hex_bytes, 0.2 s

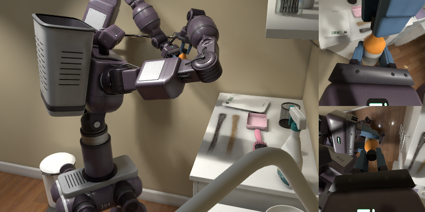R 114 424 1519, -26 93 25, 92 32 -24, 23. L 94 492 1538, 61 49 -62, -71 -1 -70, 40. Camera 741, -1 43 90, 100 3 0

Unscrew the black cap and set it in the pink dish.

8018057E07F780182AFEC800800800800800800ABD
